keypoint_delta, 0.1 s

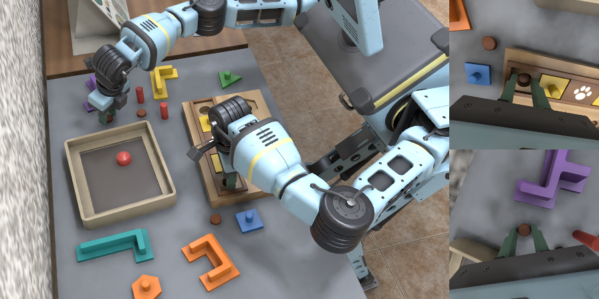R -312 1003 1004, -23 96 14, 52 0 85, 30. L 12 979 771, 0 100 1, -24 -1 97, 30. Base. Camera 1022, 0 75 66, 100 0 0

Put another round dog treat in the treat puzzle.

R500500500505500507495500492 L500500500 B500500500
